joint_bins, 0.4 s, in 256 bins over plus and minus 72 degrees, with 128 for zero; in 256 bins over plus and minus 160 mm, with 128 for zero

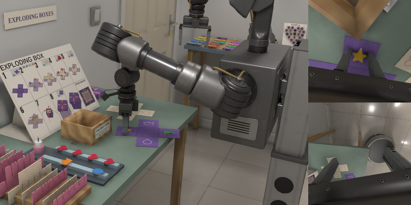R joints 159 45 -132 118 -82 45 -140, 393 -362 273, 0 0 -100, -95 -32 0, 110. L joints 111 13 -116 108 -63 13 28, 483 105 15, 0 0 -100, 41 -91 0, 38. Torso joints 638. Base. Camera -158 1318 653, 37 -86 -36, -91 -42 5

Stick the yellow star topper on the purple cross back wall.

128 128 128 128 128 128 128 255 129 128 129 128 128 129 128 83 128 128 128 128
